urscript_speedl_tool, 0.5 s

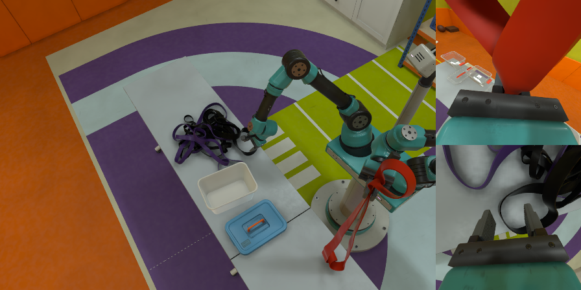R 11 1703 1077, -51 86 2, -44 -29 85, 56. L 361 1044 458, -48 4 -87, -87 0 48, 11. Camera 1805, -8 84 54, 100 10 0

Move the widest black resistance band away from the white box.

speedl(in_tool([-0.049, -0.032, 0.104, -0.01, 0.03, 0.00]), a=5) # right
rq_move(104) # right
speedl(in_tool([0.000, 0.000, 0.000, 0.00, 0.00, 0.00]), a=5) # left
rq_move(237) # left
